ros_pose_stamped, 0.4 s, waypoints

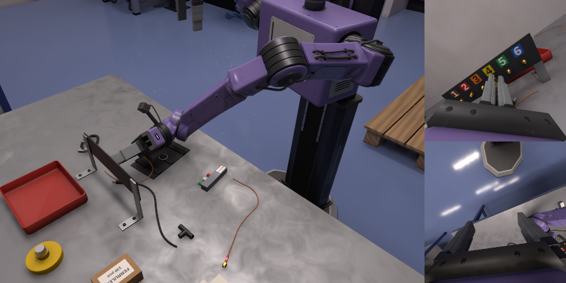R 393 -161 281, 0 0 -100, 0 100 0, 94. L 739 100 78, 97 24 0, 16 -67 -72, 8. Base. Camera 826 745 623, -38 -68 -63, -87 49 -1
right_pose: {position: {x: 0.3929, y: -0.1605, z: 0.2815}, orientation: {x: -0.001, y: -1.000, z: 0.000, w: 0.000}}
right_gripper: {position: 0.0940}
left_pose: {position: {x: 0.7389, y: 0.0995, z: 0.0779}, orientation: {x: -0.679, y: 0.198, z: -0.612, w: 0.353}}
left_gripper: {position: 0.0076}
base: {forward: 0.0000, left: 0.0000, turn_left: 0.000}

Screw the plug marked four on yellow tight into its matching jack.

right_pose: {position: {x: 0.3925, y: -0.1604, z: 0.2817}, orientation: {x: -0.001, y: -1.000, z: 0.000, w: 0.000}}
left_pose: {position: {x: 0.7382, y: 0.0999, z: 0.0789}, orientation: {x: -0.617, y: 0.349, z: -0.514, w: 0.483}}
left_gripper: {position: 0.0000}
